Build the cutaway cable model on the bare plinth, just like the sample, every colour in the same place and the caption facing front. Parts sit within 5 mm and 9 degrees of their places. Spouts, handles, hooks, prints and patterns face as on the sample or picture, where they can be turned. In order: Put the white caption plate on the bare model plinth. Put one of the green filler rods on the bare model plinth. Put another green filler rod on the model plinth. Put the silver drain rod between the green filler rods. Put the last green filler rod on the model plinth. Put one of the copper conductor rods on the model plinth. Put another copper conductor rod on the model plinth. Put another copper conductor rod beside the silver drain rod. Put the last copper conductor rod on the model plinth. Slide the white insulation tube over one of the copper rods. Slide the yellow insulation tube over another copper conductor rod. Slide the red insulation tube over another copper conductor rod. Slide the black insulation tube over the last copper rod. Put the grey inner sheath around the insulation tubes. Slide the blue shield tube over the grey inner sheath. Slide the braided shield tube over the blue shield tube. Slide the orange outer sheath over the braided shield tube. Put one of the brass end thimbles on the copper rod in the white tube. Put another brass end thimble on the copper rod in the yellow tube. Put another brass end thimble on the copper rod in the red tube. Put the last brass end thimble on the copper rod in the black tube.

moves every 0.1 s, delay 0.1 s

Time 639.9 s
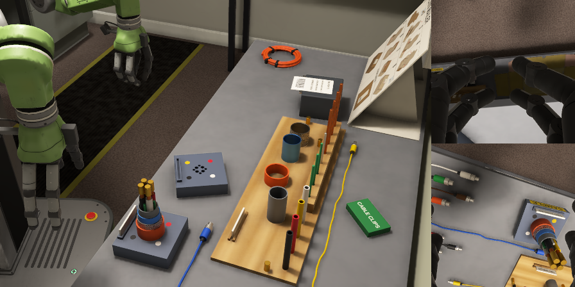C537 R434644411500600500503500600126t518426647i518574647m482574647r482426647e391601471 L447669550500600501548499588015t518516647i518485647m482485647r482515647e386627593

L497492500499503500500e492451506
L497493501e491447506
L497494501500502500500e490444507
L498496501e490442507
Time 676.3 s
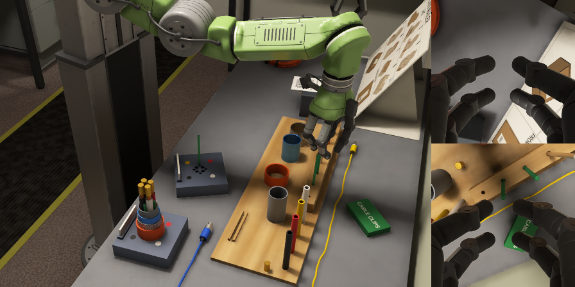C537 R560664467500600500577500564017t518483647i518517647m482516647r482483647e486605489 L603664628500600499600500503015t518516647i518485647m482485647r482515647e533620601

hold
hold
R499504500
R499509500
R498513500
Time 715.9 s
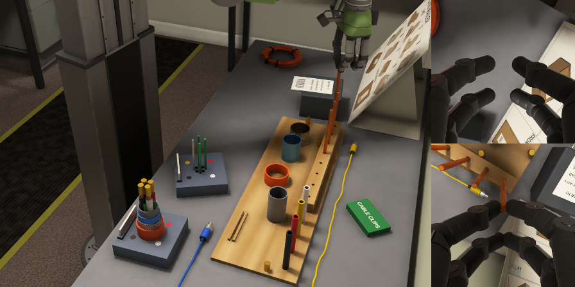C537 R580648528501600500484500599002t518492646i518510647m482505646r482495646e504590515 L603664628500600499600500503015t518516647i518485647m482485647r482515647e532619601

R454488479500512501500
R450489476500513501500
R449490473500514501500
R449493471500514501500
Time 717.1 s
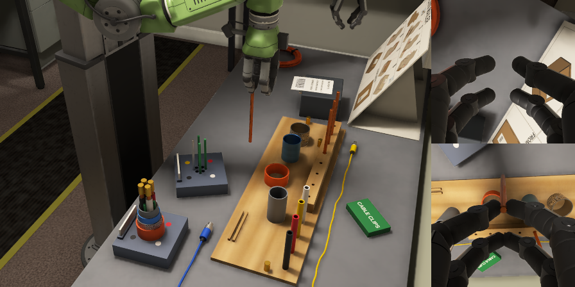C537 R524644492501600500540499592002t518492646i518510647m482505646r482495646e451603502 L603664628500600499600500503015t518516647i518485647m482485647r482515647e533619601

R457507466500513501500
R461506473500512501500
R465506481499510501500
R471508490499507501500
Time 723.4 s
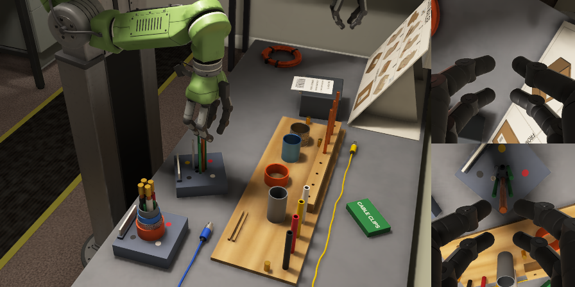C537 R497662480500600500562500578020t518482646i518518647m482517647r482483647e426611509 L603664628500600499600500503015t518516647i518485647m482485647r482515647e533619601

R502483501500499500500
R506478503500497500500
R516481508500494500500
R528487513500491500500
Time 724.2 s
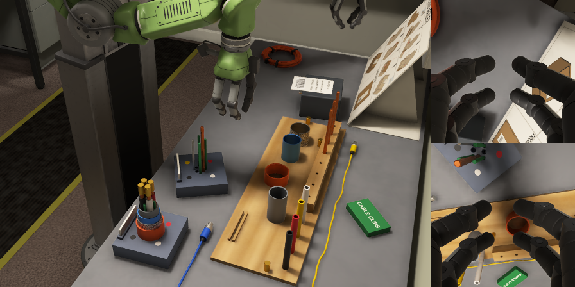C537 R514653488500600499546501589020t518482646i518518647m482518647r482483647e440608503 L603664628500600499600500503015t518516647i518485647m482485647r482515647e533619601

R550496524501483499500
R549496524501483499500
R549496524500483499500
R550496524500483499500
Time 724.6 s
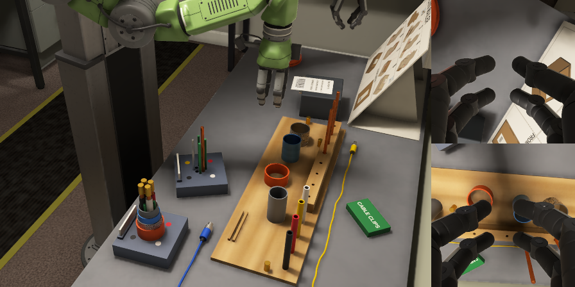C537 R535651498499600500523500597020t518482646i518518647m482518647r482483647e461607502 L603664628500600499600500503015t518516647i518485647m482485647r482515647e533619601

R550497523500483499500
R550497524501483498500
R550496524501483498500
R548496523500484499500
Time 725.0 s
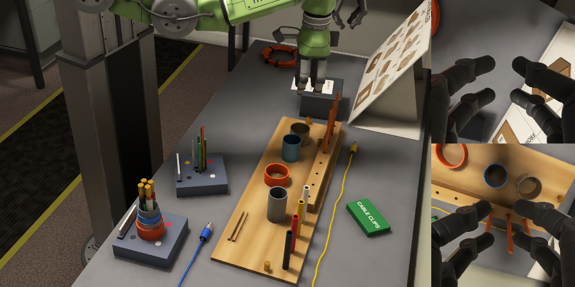C537 R554650507499600499501501600020t518482646i518518647m482518647r482483647e481602505 L603664628500600499600500503015t518516647i518485647m482485647r482515647e532619601

R543497521500485499500
R536500518501487498500
R525506511501491498500
R515512506500495498500
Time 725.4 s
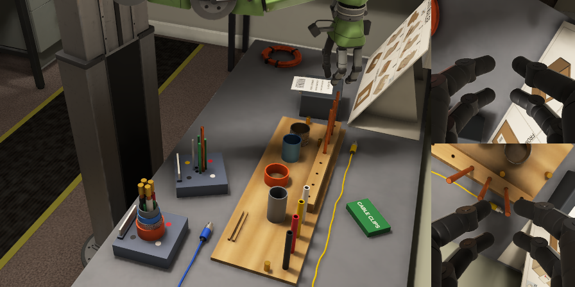C537 R576649518499600500477500597020t518482646i518518647m482518647r482483647e499594510 L603665628500600499600500503015t518516647i518485647m482485647r482515647e532619601

R506512502500497498500
R501508500
R499504499
hold
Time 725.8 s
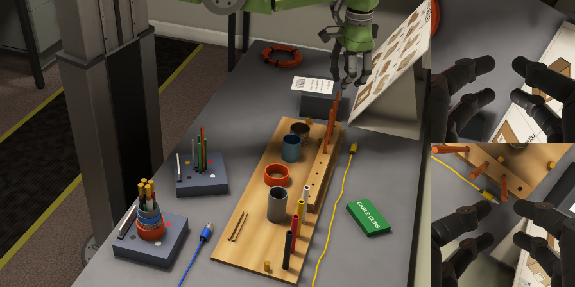C537 R581654520500600500471500596020t518482646i518518647m482518647r482483647e503593511 L603664628500600499600500503015t518516647i518485647m482485647r482515647e532619601

hold
R498499500
R498500500
R498504500
R498509501500500501500
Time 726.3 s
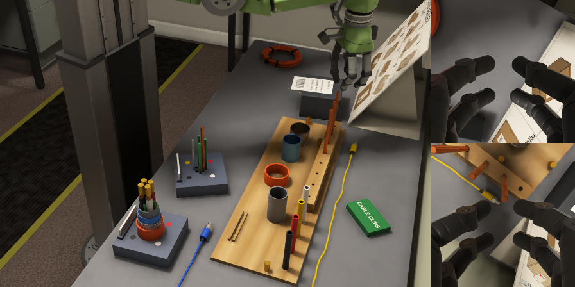C537 R581654520501600500472500596020t518482646i518518647m482518647r482483647e503593511 L603664628500600499600500503015t518516647i518485647m482485647r482515647e532619601

R499512501
R499513501
R498511500
R498509500
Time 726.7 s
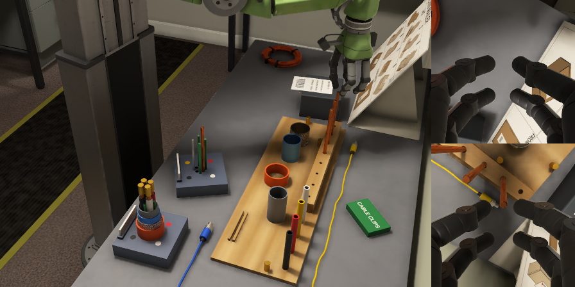C537 R581659520499600500472500596020t518482646i518518647m482518647r482483647e504594511 L603664628500600499600500503015t518516647i518485647m482485647r482515647e532619601

hold
hold
hold
hold
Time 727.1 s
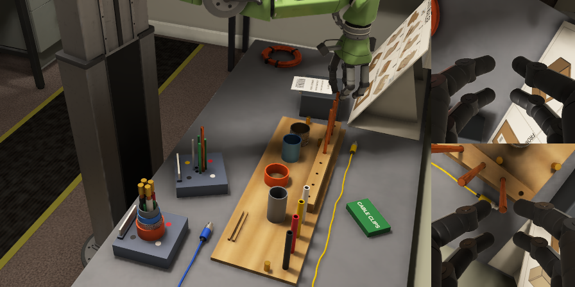C537 R581662520500600500472500596020t518482646i518518647m482518647r482483647e504594511 L603664628500600499600500503015t518516647i518485647m482485647r482515647e532619601

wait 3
Rt500504500i500495500m500495500r500505500
hold
Rt500504500i500495500m500495500r500505500
Rt500504500i500495500m500495500r500505500
Rt500504500i500495500m500495500r500505500
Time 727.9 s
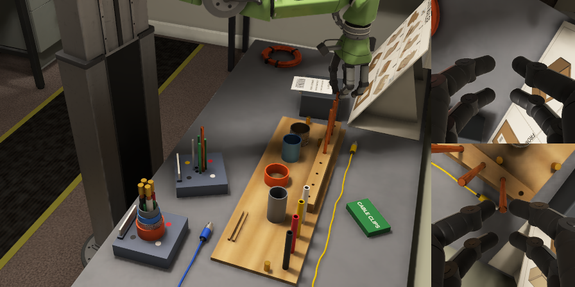C537 R581662520500600500472500596011t518486646i518513647m482513647r482487647e504594511 L603664628500600499600500503015t518516647i518485647m482485647r482515647e532619601

Rt500504500i500495500m500495500r500505500
Rt500504501i500495500m500495500r500506500
Rt499500500i500498499r500503499
Rt500503498i500493497m500495497r500505497
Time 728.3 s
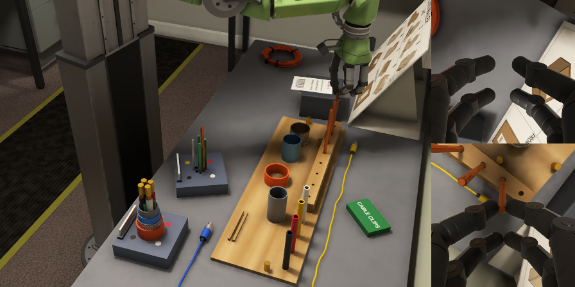C537 R581662520500600500472500596005t518489647i518510647m482508647r482492647e504594511 L603664628500600499600500503015t518516647i518485647m482485647r482515647e532619601

Rt500504497i500492496m500494497r500506497
R498498500t500506498i500492497m500493497r500507497
R498496500t500506498m500494498
R498495500
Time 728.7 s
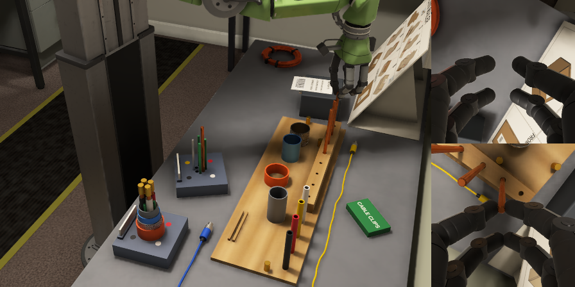C537 R581661521500600500472500596004t518489646i518509647m482506646r482494646e504594511 L603664628500600499600500503015t518516647i518485647m482485647r482515647e532619601

R498495499
R498495499
hold
hold
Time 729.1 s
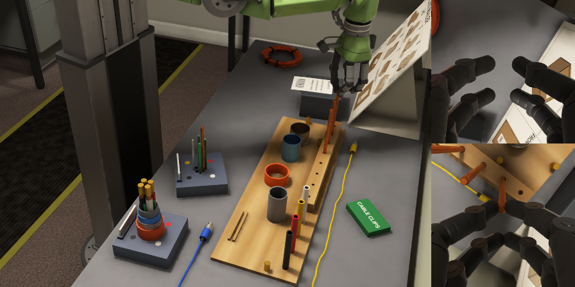C537 R581660520500600500472500596004t518489647i518509647m482506646r482494646e504594511 L603664628500600499600500503015t518516647i518485647m482485647r482515647e532619601

hold
R498492500t500509496i500486494m500489495r500511495
R498485500t500514493i500479489m500481490r500519490
R497476500t500517492i500476488m500478488r500521488
R493470498500499500500e497497499
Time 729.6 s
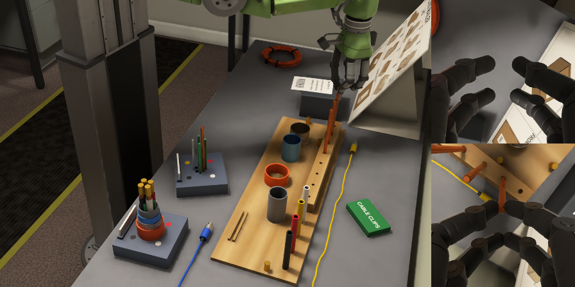C537 R581658520500600500472500596003t518490646i518509647m482506646r482494646e503593511 L603664628500600499600500503015t518516647i518485647m482485647r482515647e532619601

R484472495500497500500
R473477491500495500500
R461481487500492501500
R453484484500490501500
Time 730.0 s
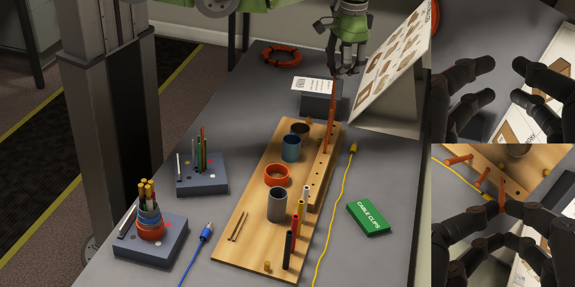C537 R575646519501600500468500595002t518491646i518508647m482505646r482495645e498595510 L603665628500600499600500503015t518516647i518485647m482485647r482515647e532619601

R448488483500489501500
R446493482500489501500
R446497482500489501500e453504492
R446501482500489501500e450499492
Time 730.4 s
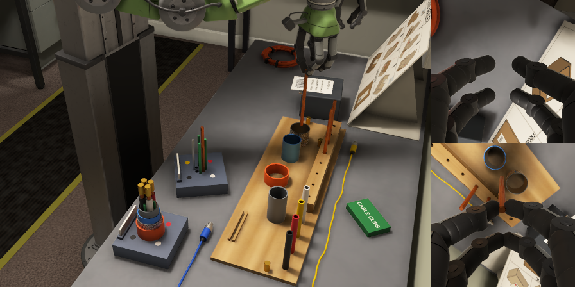C537 R558641513501600500456500590002t518491646i518508647m482505646r482495645e480601506 L603664628500600499600500503015t518516647i518485647m482485647r482515647e533619601

R446504482500489502500e450498493
R445507482500488502500e449500495
R445507481500488501500e449503496
R446508482500489501500
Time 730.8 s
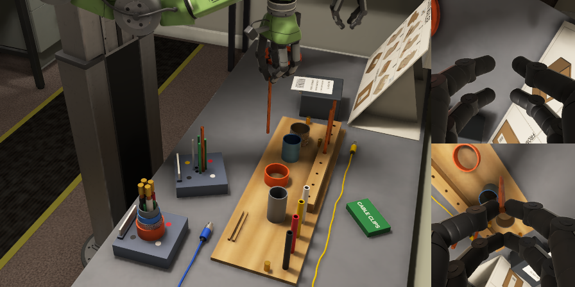C537 R536642505501600500442500582002t518491646i518508647m482505646r482495645e458601504 L603664628500600499600500503015t518516647i518485647m482485647r482515647e533619601

R448508482499489501500
R450508483499490501500
R455507485500491502500
R462507488500492502500
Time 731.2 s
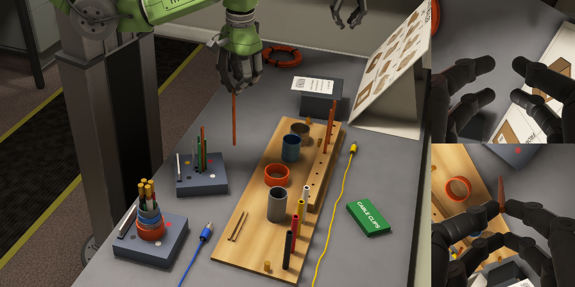C537 R514644498501600500430501571002t518491646i518508647m482505646r482495645e437604504 L603664628500600499600500503015t518516647i518485647m482485647r482515647e533619601

R471509491500494501500
R479510493500496501500e483509504
R486508495500497501500
R492506497
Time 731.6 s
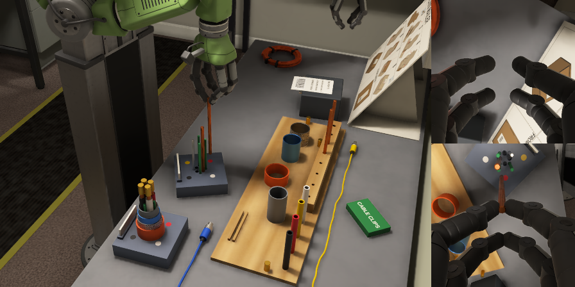C537 R500648494500600500423500564002t518491646i518508647m482505646r482495645e426606506 L603664628500600499600500503015t518516647i518485647m482485647r482515647e533619601

R496504498
R497503499
hold
R498501500
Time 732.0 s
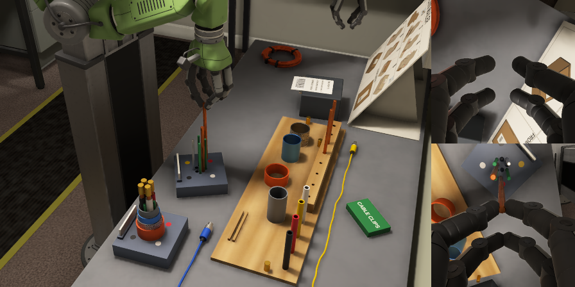C537 R497650492499600500422499562002t518491646i518508647m482505646r482495645e425608506 L603664628500600499600500503015t518516647i518485647m482485647r482515647e533620601

hold
hold
hold
Ri499476487
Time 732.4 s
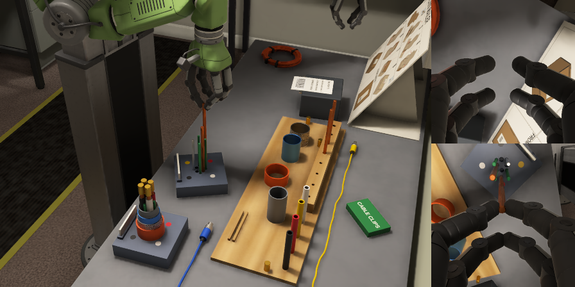C537 R497651492499600500422499562002t518491646i518508647m482505646r482495645e424608506 L603664628500600499600500503015t518516647i518485647m482485647r482515647e533620601

hold
R498500499
Ri499477487
R499500500i499477487
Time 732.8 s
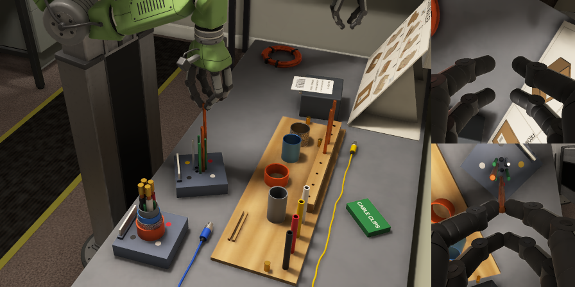C537 R497651492499600500422499562002t518491646i518508647m482505646r482495645e424608507 L603664628500600499600500503015t518516647i518485647m482485647r482515647e533620601

R499500500i499477487
Ri499477487
R498500499i499477487
R497502498500500499500i499477487
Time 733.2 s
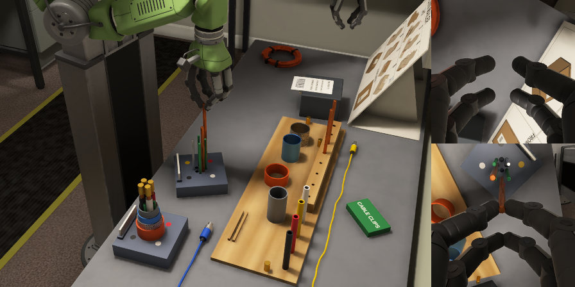C537 R497651492499600500422499562002t518490646i518508647m482505646r482495645e424608506 L603664628500600499600500503015t518516647i518485647m482485647r482515647e533620601

R495504497i499477487
R494506496i499477488
R494506496i499477488
R496506497i499477488
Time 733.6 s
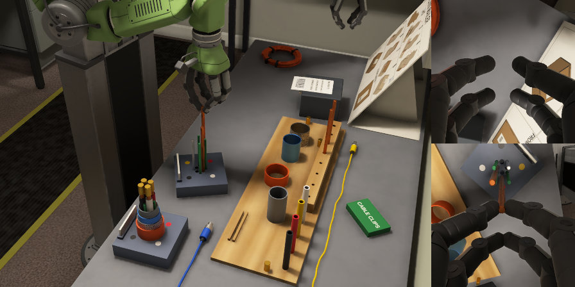C537 R497652492500600500422500562002t518490646i518508647m482505646r482495645e423609507 L603664628500600499600500503015t518516647i518485647m482485647r482515647e533620601

R498505498i499477488
R499505499499499500500i499477488
R499505500i498477487
R498504500i498477488
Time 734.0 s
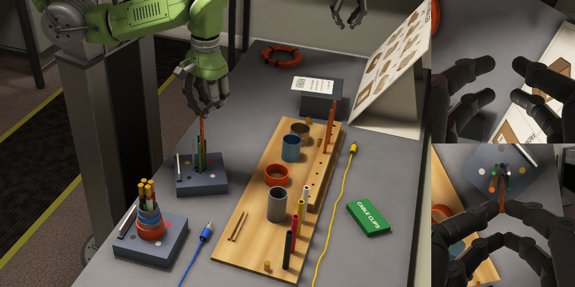C537 R496655491500600500421500562002t518490646i518508647m482505646r482495645e422610507 L603664628500600499600500503015t518516647i518485647m482485647r482515647e533620601

R498503499i498477488
R498502499i498477488
Ri498477488
Ri498477488
